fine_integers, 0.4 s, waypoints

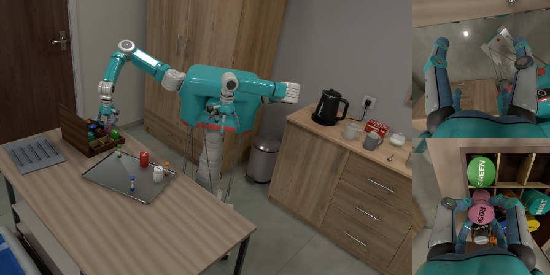R 207 -585 93, 0 1 -100, 17 -98 -1, 38, tips 0 -25 123, 26 0 123, 0 26 123, -26 0 123. L 417 31 308, 0 0 -100, 0 -100 0, 126, tips 0 73 123, 73 0 123, 0 -73 123, -73 0 123. Base. Camera 1819 7 1071, -86 -3 -51, -10 99 12
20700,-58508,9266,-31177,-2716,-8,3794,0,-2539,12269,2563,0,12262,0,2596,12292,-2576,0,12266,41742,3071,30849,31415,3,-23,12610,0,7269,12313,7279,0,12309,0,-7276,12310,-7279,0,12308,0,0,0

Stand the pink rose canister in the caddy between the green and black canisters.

20661,-58525,6698,-31191,-2710,-34,4155,0,-2779,12278,2800,0,12290,0,2839,12311,-2825,0,12305,41742,3085,30848,31419,2,-27,12610,0,7273,12311,7279,0,12309,0,-7278,12309,-7280,0,12308,26,-2,3
